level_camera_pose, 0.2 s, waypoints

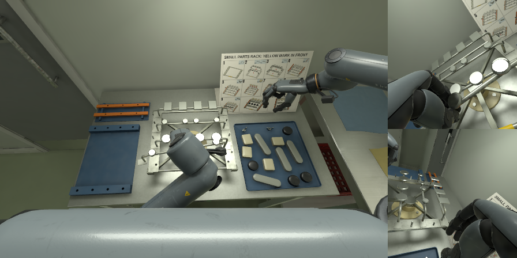R 297 523 404, -22 97 -14, -81 -10 58, 22, tips 17 27 124, 25 66 125, 6 66 124, -13 40 67. L -30 551 233, -3 100 -8, 23 -7 -97, 0, tips 17 -43 122, 24 -53 124, 6 -51 123, -14 -43 56. Base. Head 0 60. Camera 753, 0 87 50, 100 0 0
R574631351478597486419490558022t500500500i500500500m500500500r500500500 L493638308497600492523493403000t500500500i500500500m500500500r500500500 B500500500 E500500

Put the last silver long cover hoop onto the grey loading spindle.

Rm500499500 L498645307497600491513491401000t502486495i499509496m500505497
